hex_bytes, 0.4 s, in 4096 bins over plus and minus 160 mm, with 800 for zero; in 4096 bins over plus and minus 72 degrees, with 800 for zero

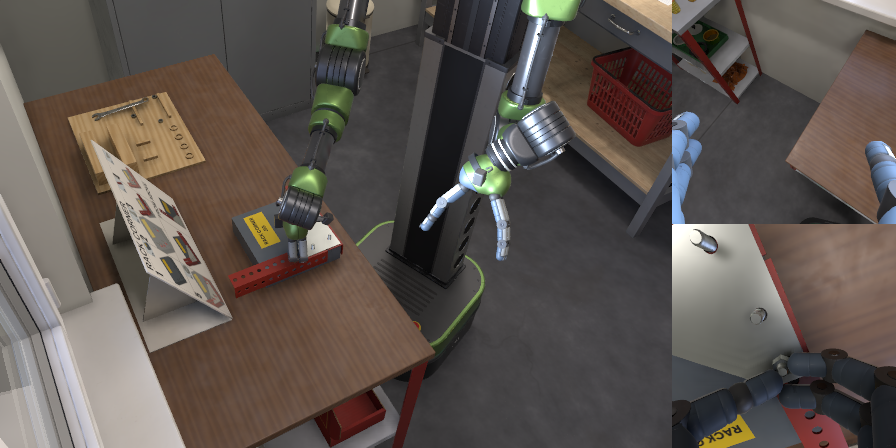R -45 1164 951, 0 100 -2, 19 -2 -98, 0, tips 0 -10 128, 12 11 131, -12 3 128. L 271 862 753, -27 77 -59, -84 11 52, 126, tips 0 75 145, 12 -74 147, -12 -74 147. Base. Camera 1229, 3 74 67, 100 -4 0

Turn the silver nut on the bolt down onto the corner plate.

8197C87FF8067FBD28FFF8008008008007FC805800800800800800800800800800000800800800800800800800800800800800800
